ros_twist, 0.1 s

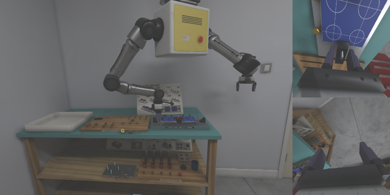R -119 -560 1037, 1 0 -100, -76 -65 -1, 94. L 103 120 884, 0 0 -100, -83 56 0, 35. Base. Camera -714 638 1228, 87 -45 -20, -47 -88 -4

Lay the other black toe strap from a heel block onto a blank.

right_twist: {linear: {x: 0.000, y: 0.000, z: 0.000}, angular: {x: 0.00, y: 0.00, z: 0.00}}
right_gripper: {position: 0.094}
left_twist: {linear: {x: 0.081, y: 0.088, z: 0.078}, angular: {x: -0.01, y: 0.01, z: 0.04}}
left_gripper: {position: 0.035}
cmd_vel: {linear: {x: 0.000, y: 0.000}, angular: {z: 0.00}}
